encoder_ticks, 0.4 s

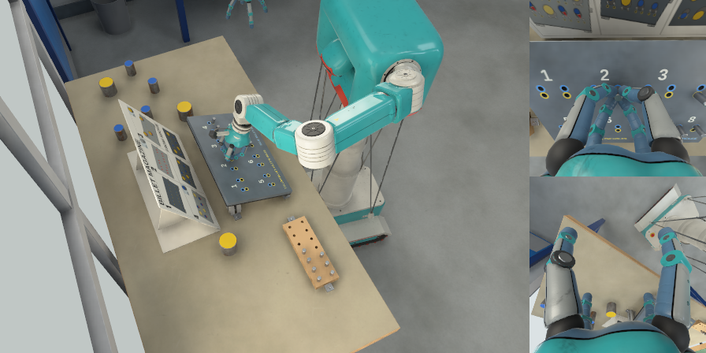R joints 58 101 -57 130 100 -80 -45, 322 -399 215, 0 0 -100, 0 100 0, 126, tips 0 -73 123, 72 0 123, 0 72 123, -72 0 123. L joints 86 44 -93 100 -111 68 45, 516 156 120, 34 6 -94, 77 -59 24, 6, tips 0 11 123, 10 0 122, 0 -9 123, -9 0 122. Torso joints 514. Base. Camera 625 998 1303, -14 -52 -84, -97 26 0
2706,3192,1397,3525,3182,1134,1533,126,0,-73,123,72,0,123,0,72,123,-72,0,123,3030,2547,992,3184,786,2823,2559,6,0,11,123,10,0,122,0,-9,123,-9,0,122,514,0,0,2048

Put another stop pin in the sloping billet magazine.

2706,3192,1397,3525,3181,1134,1533,126,0,-73,123,72,0,123,0,72,123,-72,0,123,3027,2546,991,3181,783,2821,2558,0,0,-7,112,-13,2,106,1,14,107,11,2,109,514,0,0,2048
